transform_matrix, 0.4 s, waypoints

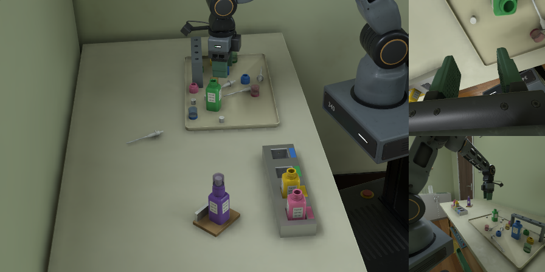R 504 -85 175, 0 0 -100, -56 -83 0, 52. Base. Camera 1086 1373 1082, -27 -76 -58, -93 36 -3
matrix: 0.825 -0.565 -0.004 0.504 -0.565 -0.825 0.004 -0.085 -0.006 -0.001 -1.000 0.175; gripper: 0.052
base: 0.000 0.000 0.000

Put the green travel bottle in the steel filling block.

matrix: 0.794 -0.607 -0.006 0.507 -0.607 -0.794 -0.002 -0.149 -0.004 0.005 -1.000 0.126
